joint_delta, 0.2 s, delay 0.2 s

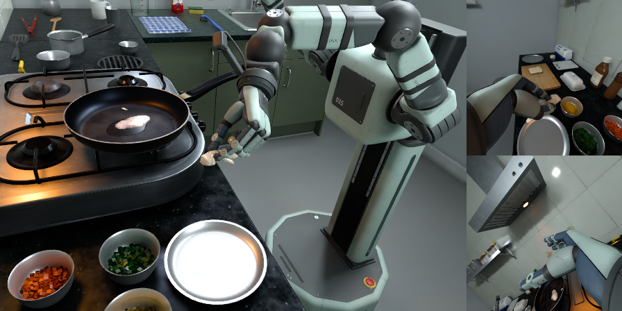R joints 146 83 87 106 34 -12 20, 458 -298 1310, 36 92 14, 92 -38 13, 81, tips 13 -10 103, 18 89 104, 3 90 105, -11 90 102. L joints 141 0 22 66 69 -15 70, 658 297 1081, 74 10 -67, 15 -99 1, 1, tips 13 -29 104, 13 -48 105, 5 -37 59, -8 -35 52. Torso joints 589. Camera 823 690 1373, -36 -74 -57, -92 38 9

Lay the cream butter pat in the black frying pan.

R489505507505498501498500 L498502502505500505505499t501499500i500502499m500500500r500500500 T508
